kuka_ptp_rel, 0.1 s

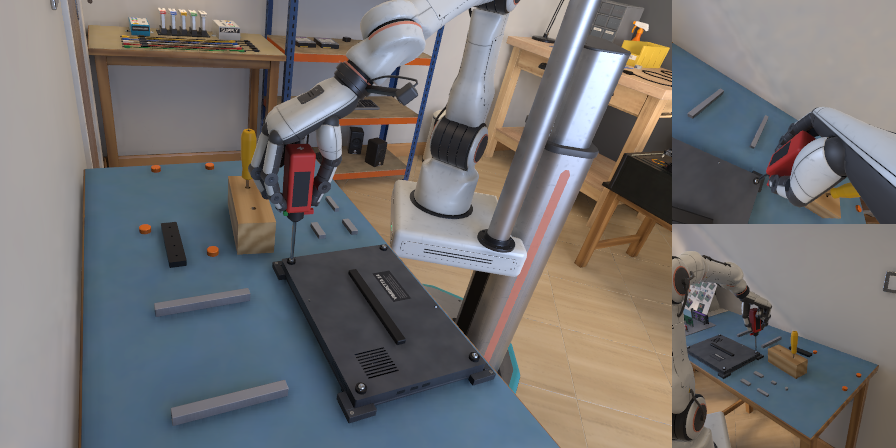R joints -61 0 106 -43 55 38, 389 463 965, -1 1 -100, 92 40 0, 35, tips 21 36 176, 34 93 178, 9 93 178, -14 61 79, -31 59 72. Torso joints 356. Base. Camera 294 1148 1345, 3 -85 -52, -99 -11 13

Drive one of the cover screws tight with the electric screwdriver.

PTP_REL {A1 -0.03, A2 -0.15, A3 0.16, A4 -0.02, A5 0.00, A6 0.05}
GRIP(20.3)
